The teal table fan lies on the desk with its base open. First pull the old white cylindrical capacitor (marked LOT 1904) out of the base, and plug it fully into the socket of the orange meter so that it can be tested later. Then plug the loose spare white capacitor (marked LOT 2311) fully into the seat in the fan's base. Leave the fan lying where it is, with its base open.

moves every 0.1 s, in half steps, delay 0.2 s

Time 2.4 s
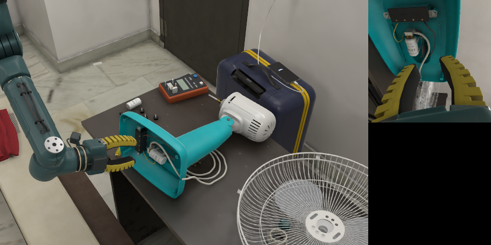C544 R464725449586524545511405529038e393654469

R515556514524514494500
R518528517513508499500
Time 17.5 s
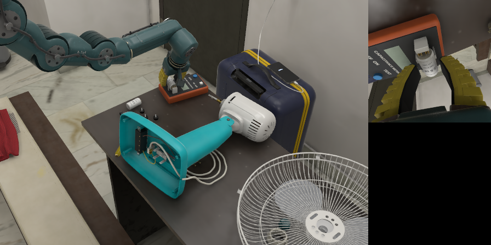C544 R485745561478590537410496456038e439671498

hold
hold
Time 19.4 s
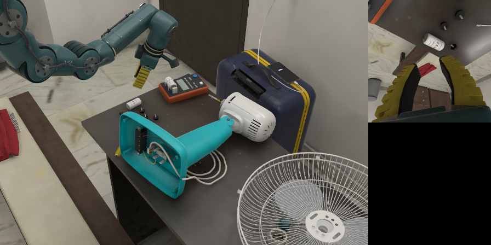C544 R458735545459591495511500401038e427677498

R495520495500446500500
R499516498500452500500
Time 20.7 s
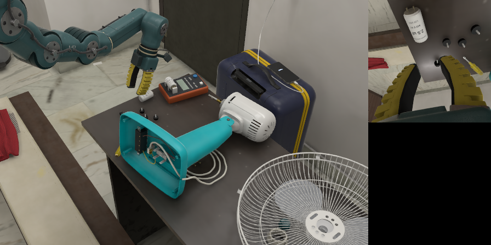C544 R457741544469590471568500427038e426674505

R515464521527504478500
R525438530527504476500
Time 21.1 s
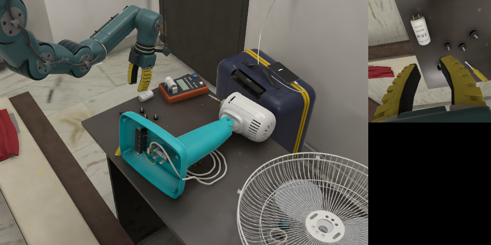C544 R459735547482598488566503425038e420680497

R513458514473500513500
R506476508465500522500
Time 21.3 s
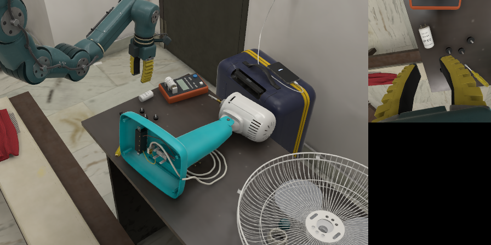C544 R462727550488599495565504424038e421677499

R502490501468498520500e540422565
R499498496475498516500e530432550
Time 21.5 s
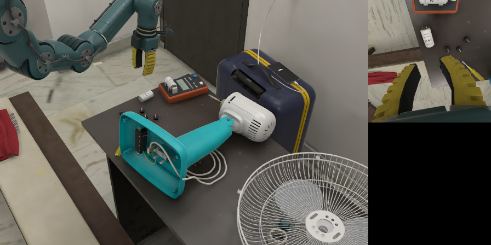C544 R463723552481597483565499424038e426669507

R499496498485500510500
R499498498492500506500
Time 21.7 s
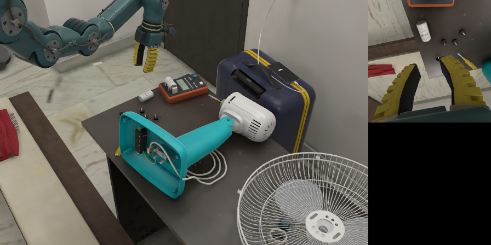C544 R463723551475592471566495425038e430661513

hold
hold
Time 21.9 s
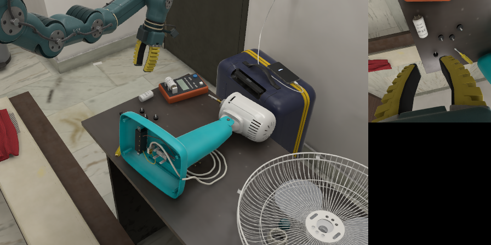C544 R463723551471590467566494425038e431658515

hold
R500502500
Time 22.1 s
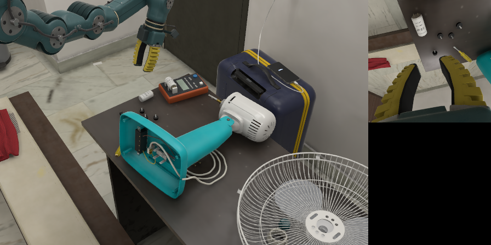C544 R463722551471590467566494425038e431658515

R499510502e500508500
R500524500e500522500
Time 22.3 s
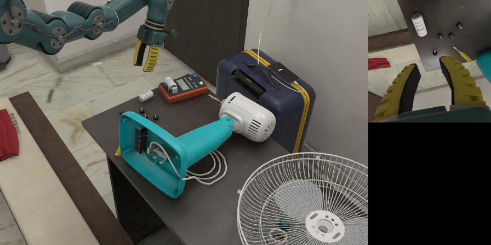C544 R463723551471590467566494425038e431658515

R500538500e500532500
R500546500e502536501
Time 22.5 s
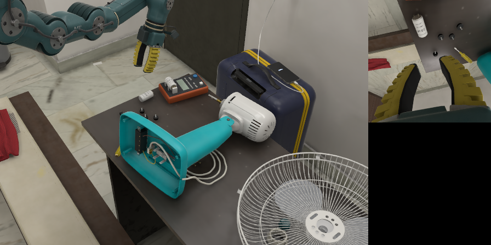C544 R463725551471590467566494425038e431660515

R500544500e502538501
R500540500e500538500
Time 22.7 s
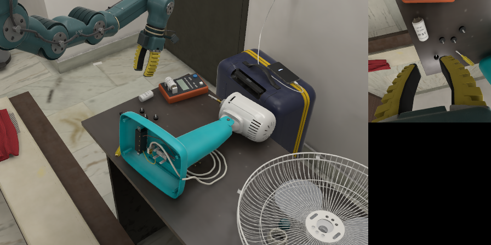C544 R463730551471590467566494425038e431664515

R500538500e500538500
R500536500e500538500
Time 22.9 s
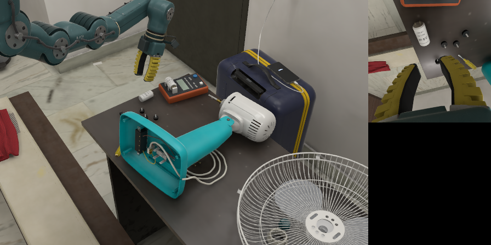C544 R463735551471590467566494425038e431668515

R500536500e500538500
R500536500e500538500
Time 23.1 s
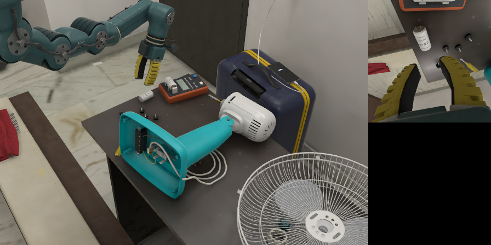C544 R463739551471590467566494425038e431672515

R500534500e500538500
R500526500e499538498
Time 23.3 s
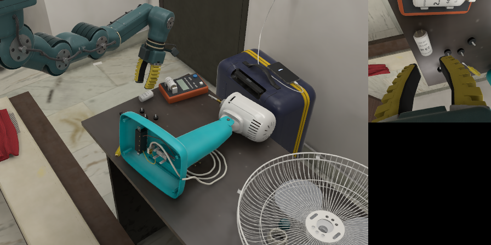C544 R463743551471590467566494425038e431676515

R500512500e499524498
hold
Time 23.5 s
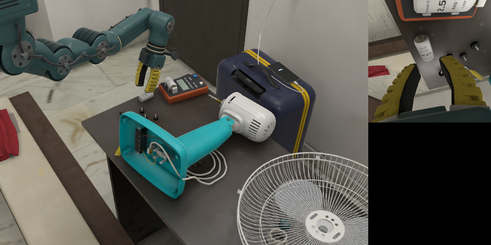C544 R463746551471590467566494425038e431681515

hold
hold
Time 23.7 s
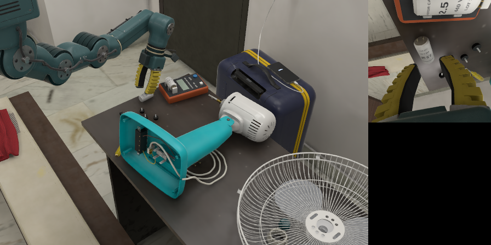C544 R463746551471590467566494425038e431682515

hold
R498514501
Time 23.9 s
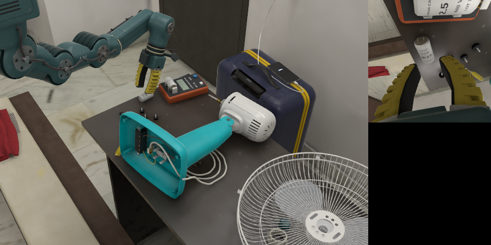C544 R463746551471590467566494425038e431682515

R498528501
R496530499
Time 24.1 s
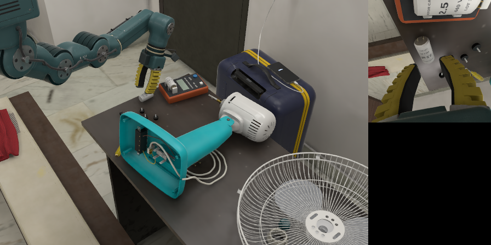C544 R463747551471590467566494425038e431681515

R500524500e503490505
R502522501e507490506
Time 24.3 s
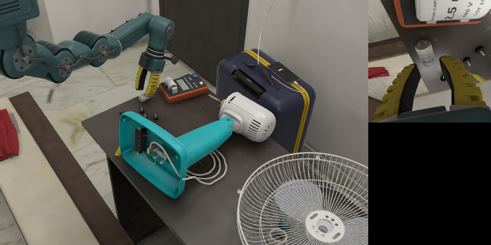C544 R462751551471590467566494425038e431681516

R502516501e505496504
R501510498e504500501
